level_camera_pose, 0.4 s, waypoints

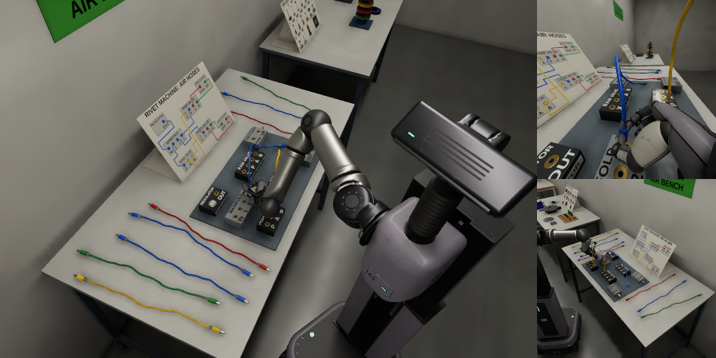R -36 1043 849, -68 62 38, 52 4 85, 2, tips 17 28 91, 15 48 92, 5 38 53, -9 36 47. Base. Camera 1118, 3 76 65, 100 -4 0
R491761462432562538552504585002t500500500i500500500m500500500r500500500 B500500500

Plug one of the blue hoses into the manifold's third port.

R491762462432562538552504585000t503525480i506476478
